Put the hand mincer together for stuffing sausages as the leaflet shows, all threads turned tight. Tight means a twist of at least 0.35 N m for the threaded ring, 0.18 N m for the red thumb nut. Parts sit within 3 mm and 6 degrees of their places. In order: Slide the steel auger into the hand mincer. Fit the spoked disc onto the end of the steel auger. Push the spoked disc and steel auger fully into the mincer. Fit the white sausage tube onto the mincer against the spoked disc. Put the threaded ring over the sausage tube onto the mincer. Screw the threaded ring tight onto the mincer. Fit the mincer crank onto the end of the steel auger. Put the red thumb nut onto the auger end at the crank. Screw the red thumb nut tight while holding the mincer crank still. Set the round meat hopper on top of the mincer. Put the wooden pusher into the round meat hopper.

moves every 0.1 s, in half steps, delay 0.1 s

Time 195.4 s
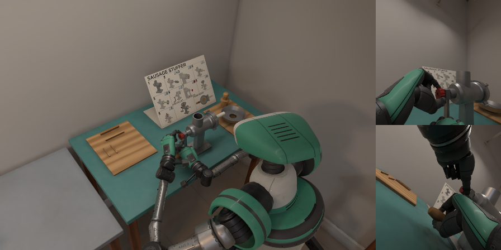C542 R497758481456561566463421548000t516536622i517549624m507545563r490543556l478542551e596753490 L501730482546533582541575447013t516473624i515435626m506455562r490458556l478458551e485743347

hold
hold
L496500500512500510500e500502502
L496500498523500517500
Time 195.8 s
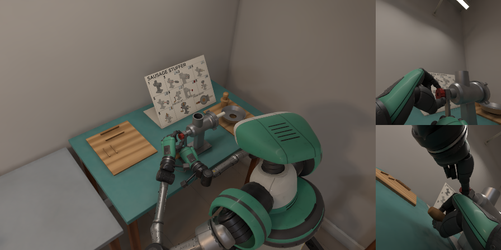C542 R497758481456561566463421548000t516536622i517549624m507545563r490543556l478542551e596753490 L501730481545530584538579452013t516473624i515435626m506455562r490458556l478458551e485744347

L496500498527498519500e500504508
L496500498525498519500
L496500500516498513500
L496498500
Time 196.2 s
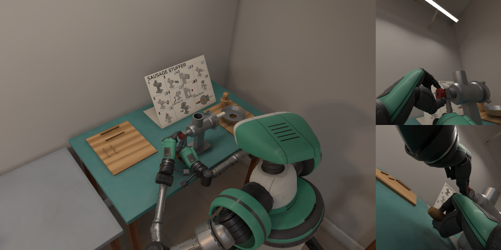C542 R497758481456561566463421548000t516536622i517549624m507545563r490543556l478542551e596753490 L501731481542521588526590466013t516473624i515435626m506455562r490458556l478458551e485745349

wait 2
Lt499480494i503521493
Lt501500500i500501500
Lt500501500i500499500
Lt500501500i500498500
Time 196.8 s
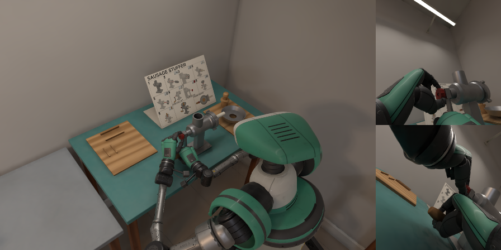C542 R497758481456561566463421548000t516536622i517549624m507545563r490543556l478542551e596753490 L501731481541520589525591467017t517476625i515434626m506455562r490458556l478458551e486745349

Lt499500500i500498500
L500498500500500500500t499501500i500497500
L500498500t498506499i500493500m500501504r500500503l500502503
Lt498508499i500492500m500501506r500501503l500501503
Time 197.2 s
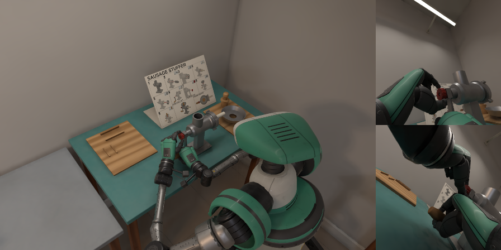C542 R497758481456561566463421548000t516536622i517549624m507545563r490543556l478542551e596753490 L500731481541520589525591468021t517479625i515429626m506455563r490458556l478458551e485745349

Lm500500507r500502507l501502506
Lt499502500m500500506r500500504l501501503
Lt500499500m500500506r500500504
Lr500500502l500500502
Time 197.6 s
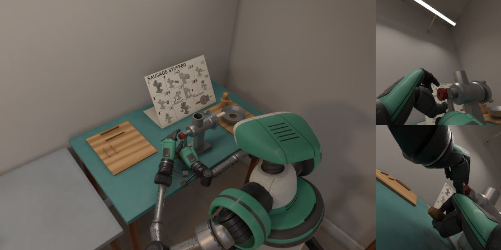C542 R497758481456561566463421548000t516536622i517549624m507545563r490543556l478542551e596753490 L500731481541520589525591468029t515484624i515424626m506456572r490459562l478460556e485745349

L502496500488500490500
L500494502465500471500r500500502
L500492502449500460500l500500502
L500494502445500456500r500500502
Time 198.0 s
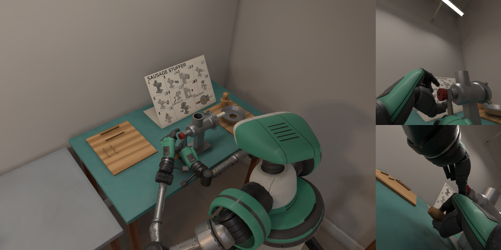C542 R497758481456561566463420548000t516536622i517549623m507545563r490543556l478542551e596753490 L500730482546531583541576449029t515483624i515423626m506456574r490459565l478460558e484742347

L498494502445500456500r500501501
L498496504443500458500l501501501
L498496504443500458500e477460523
L498496504443500458500
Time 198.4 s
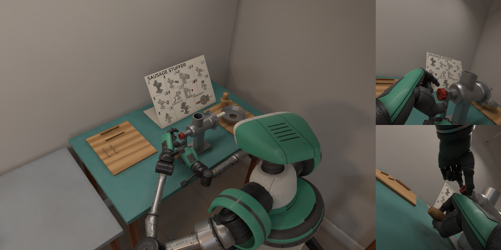C542 R497758481456561566463420548000t516536622i517549623m507545563r490543556l478542551e596753490 L500730482559545567560531426029t515483624i515423626m506456574r490460566l479461560e479733349

L498498504443500456500
L496500506443498458500
L498500506445498458500
L498500504445500458500
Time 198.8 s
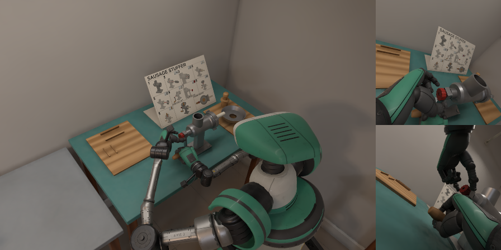C542 R497758481456561566463420548000t516536622i517549623m507545563r490543556l478542551e596753490 L499730482574546548562478425029t515483624i515423626m506456574r490460566l479461560e476727359

L498502504443500456500
L498502504443500456500
L498502504445500458500
L498502502445500458500
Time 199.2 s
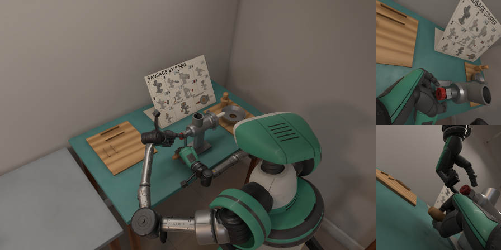C542 R497758481456561566463420548000t516536622i517549623m507545563r490543556l478542551e596753490 L499730483589534531546431445029t515483624i515423626m506456574r490460566l479461560e475722372

L500502502457500467500
L502500500480502485500
hold
hold
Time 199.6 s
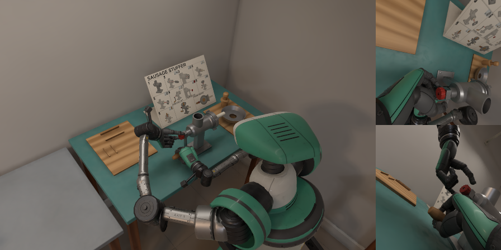C542 R497758481456561566463420548000t516536622i517549623m507545563r490543556l478542551e596753490 L499730483594525524534415460029t515483624i515423626m506456574r490460566l479461560e477720379

hold
Lt500495500i500507499
hold
Li500506500
Lt500497500i500504500
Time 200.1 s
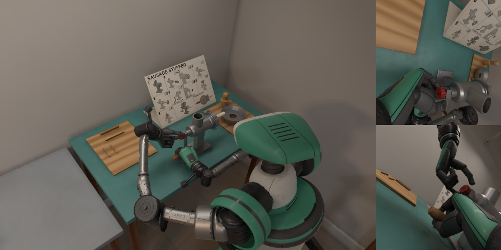C542 R497758481456561566463420548000t516536622i517549623m507545563r490543556l478542551e596753490 L499730483594526524534415460021t515479624i515429625m506456574r490460566l479461560e477720379

Lt500497500i500504500
Lt500497500i500500499
Lt500496500i500499500
hold
Lt500496500i500499500
hold
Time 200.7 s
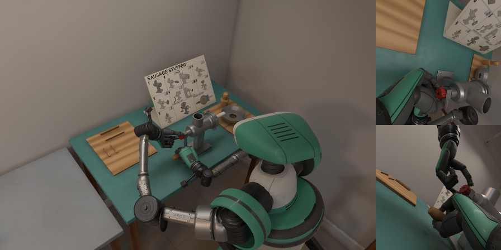C542 R497758481456561566463420548000t516536622i517549623m507545563r490543556l478542551e596753490 L499730483594526524534415460016t516474624i515429625m506456574r490460566l479461560e476720379

Lt500494499i501508499l500500499
Lt501483495i502520495m500500497r500500497l500500498
Lt502479493i503522493l501500497
Lt502478493i503522493m500500497r500500497
Lt501477492i503522493m500500497r500500497l501499497
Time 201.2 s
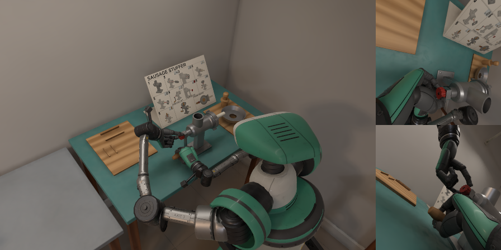C542 R497758481456561566463420548000t516536622i517549623m507545563r490543556l478542551e596753490 L499730483594526524534415460013t516472624i516432625m506456571r490460563l479461557e476720379

Lm500500497
Lt502476492i503523493m500500497r500500497l500500498
Li504524492m500500497r500500497l500500498
Lt502475491i504525491m500500497l500500498
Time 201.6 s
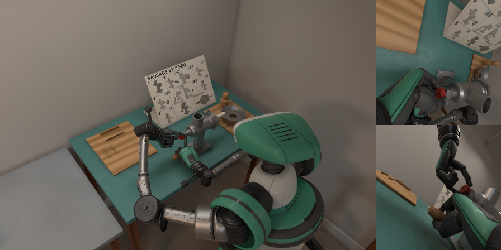C542 R497758481456561566463420548000t516536622i517549623m507545563r490543556l478542551e596753490 L499730483594526524534415460013t516472624i516432625m506456567r491460560l479461554e476720379

L502498500506500506500t502474490i503526490m500500497r499499497l500499498
L502496500518500515500t502470488i503529488m500500497l500499498
L504496498527500521500t503467486i504532486m500499498
L504496496529500523500t503466486i505533486m500499498r500499499l500499499
